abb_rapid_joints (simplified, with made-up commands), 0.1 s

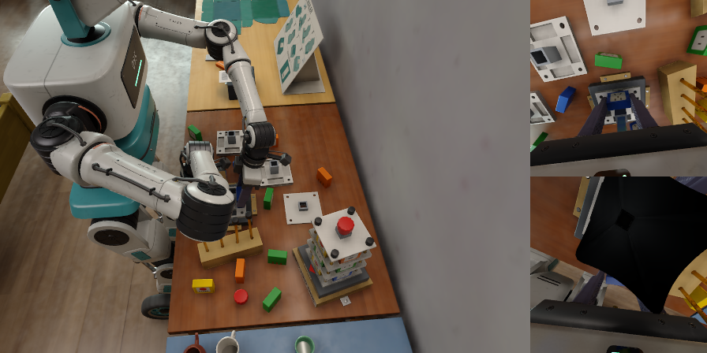R joints 90 35 -127 131 -101 65 -104, 212 -165 41, -23 -8 -97, 34 -94 0, 65. L joints 84 -13 -109 64 -73 75 72, 362 -120 64, -25 0 -97, -1 -100 0, 51. Torso joints 385. Base. Camera 391 -721 931, 5 61 -79, 100 -9 -1
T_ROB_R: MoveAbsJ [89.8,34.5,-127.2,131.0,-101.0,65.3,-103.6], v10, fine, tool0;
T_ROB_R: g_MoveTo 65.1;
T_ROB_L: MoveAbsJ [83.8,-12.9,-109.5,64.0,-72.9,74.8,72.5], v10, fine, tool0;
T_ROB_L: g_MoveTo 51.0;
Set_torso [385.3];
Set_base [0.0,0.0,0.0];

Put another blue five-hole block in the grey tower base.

T_ROB_R: MoveAbsJ [89.2,34.5,-127.2,130.9,-102.1,65.4,-103.1], v30, fine, tool0;
T_ROB_R: g_MoveTo 46.1;
T_ROB_L: MoveAbsJ [83.3,-13.1,-109.8,63.6,-73.2,74.5,72.3], v20, fine, tool0;
T_ROB_L: g_MoveTo 45.5;
Set_torso [386.6];
